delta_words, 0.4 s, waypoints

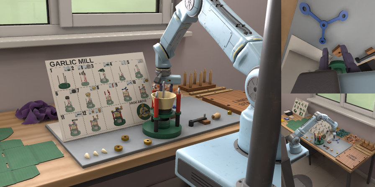R 102 400 1323, 0 100 0, 99 0 -10, 30. Base. Camera 1252, 0 29 96, 100 -1 0

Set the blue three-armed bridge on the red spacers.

R left 9 down 35 away 42 ccw 16 B500500500
